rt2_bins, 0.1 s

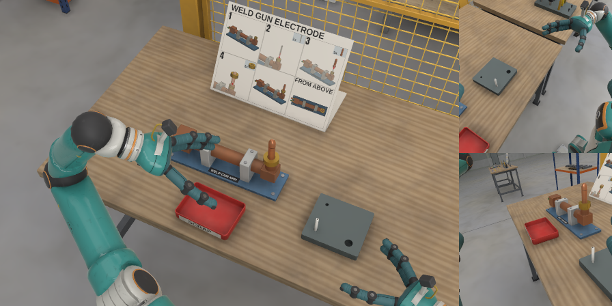R 430 -70 281, 2 100 -7, 99 -3 -14, 126, tips 0 -75 146, 12 74 147, -12 74 147. L 282 235 499, 58 -65 -50, -72 -69 6, 126, tips 0 75 145, 12 -74 147, -12 -74 147. Base. Camera -134 -238 1356, 43 44 -79, 68 -73 -3

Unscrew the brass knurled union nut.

0 128 128 128 128 128 128 0 128 128 128 128 128 128 128 128 128 128 128 128 128 128 128 0 128 128 128 128 128 128 128 128 128 133 135 128
